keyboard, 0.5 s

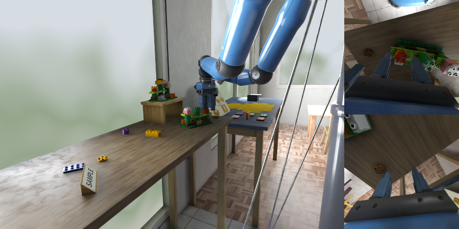R 218 236 1246, 0 100 0, -50 0 86, 50. L 172 196 1090, 0 100 0, -82 0 -58, 50. Base. Camera 1198, -1 21 98, 100 4 0

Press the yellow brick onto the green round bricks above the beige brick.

L> a60 r40 s42 q7
